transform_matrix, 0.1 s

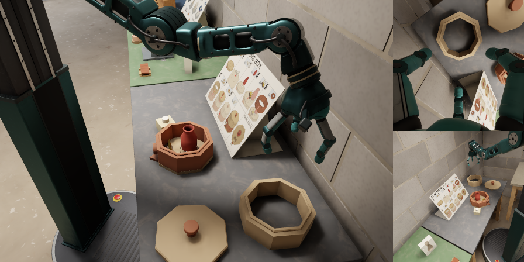R 701 -62 280, 0 0 -100, -89 45 0, 107, tips 0 -61 152, 54 31 151, -54 31 152. Base. Camera 668 -616 725, -27 74 -62, 94 34 -1
matrix: -0.454 -0.891 0.002 0.701 -0.891 0.454 0.002 -0.062 -0.003 -0.001 -1.000 0.280; gripper: 0.107; thumb: 0.000 -0.061 0.152; index: 0.054 0.031 0.151; middle: -0.054 0.031 0.152
base: 0.000 0.000 0.000

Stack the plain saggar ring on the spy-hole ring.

matrix: -0.453 -0.891 0.002 0.700 -0.891 0.453 0.002 -0.062 -0.003 -0.001 -1.000 0.279; index: 0.054 0.032 0.152; middle: -0.054 0.032 0.152
